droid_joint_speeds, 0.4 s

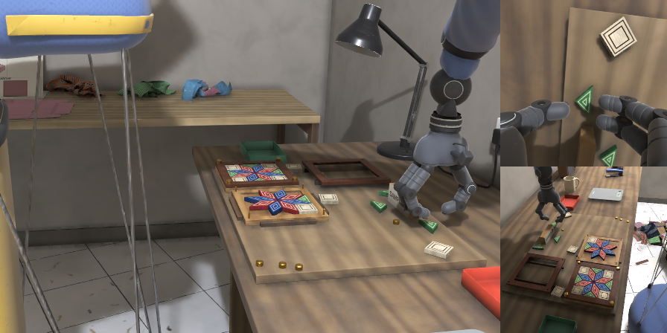R joints 77 28 -111 89 -63 -11 -23, 744 -133 52, -1 0 -100, -99 11 1, 38, tips 0 -31 159, 15 29 160, -15 29 160. Torso joints 880. Camera 3 -1044 497, 33 89 -30, 94 -34 3

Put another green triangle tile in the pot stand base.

[-0.03, -0.01, -0.01, -0.04, 0.03, -0.01, -0.05, 0.79, 0.000, 0.007, -0.001, 0.000, -0.006, -0.001, 0.000, -0.007, -0.001, 0.000]
